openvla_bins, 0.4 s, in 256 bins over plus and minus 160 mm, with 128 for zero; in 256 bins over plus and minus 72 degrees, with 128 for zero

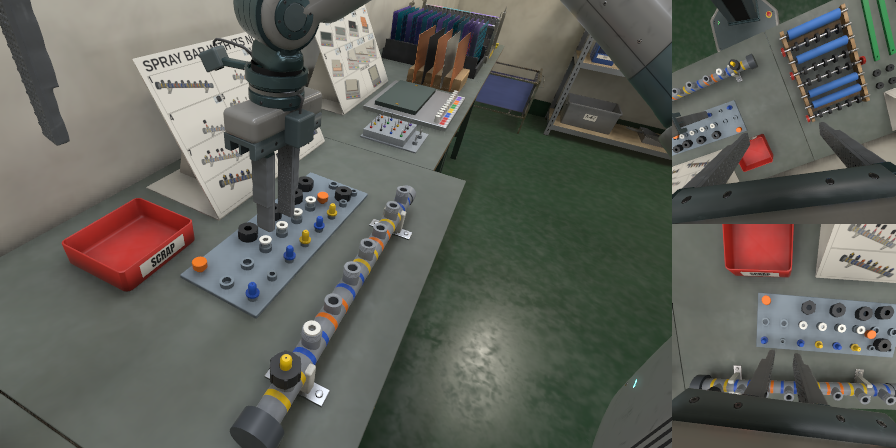R -85 -15 546, -10 79 61, 53 -48 70, 34. L -272 -49 264, -10 78 61, -63 43 -65, 128. Base. Camera 470, 10 -78 -61

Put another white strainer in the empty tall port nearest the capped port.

111 136 176 128 128 128 67 128 128 128 128 128 128 255 128 128 128
